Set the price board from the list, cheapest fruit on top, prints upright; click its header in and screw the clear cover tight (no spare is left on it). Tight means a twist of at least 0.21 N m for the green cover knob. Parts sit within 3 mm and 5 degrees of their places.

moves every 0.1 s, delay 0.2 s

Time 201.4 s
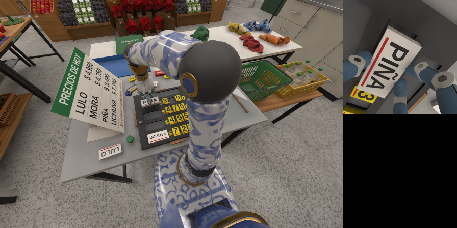C558 R469624350502600505469496595036t500453647i513508649m487508649e517534287

hold
R500502500500500501500
R500504499
R500506500501500501500
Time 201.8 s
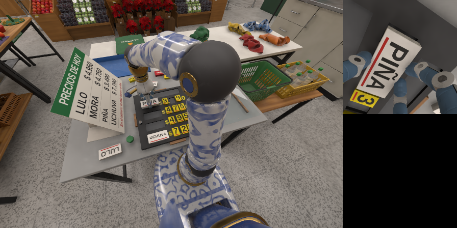C558 R469624349501600504469496595036t500453647i513508649m487508649e517534287

R500507500
R500506500
R500505500
hold
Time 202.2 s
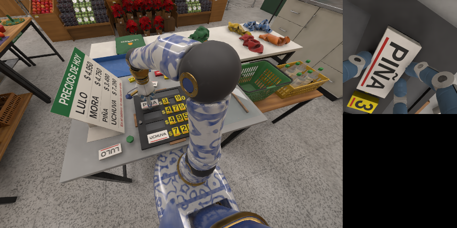C558 R469627349500600505470495595036t500453647i513508649m487508649e517534287

hold
hold
Rt500488500i503502500m497502500
hold
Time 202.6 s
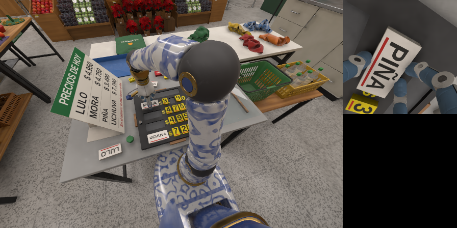C558 R469628349500600505469495595036t500453647i513508649m486508649e517534287

Rt500488500i503502500
R500500500t500495499
Rt500501499
Rt500505499i502501499m498501499
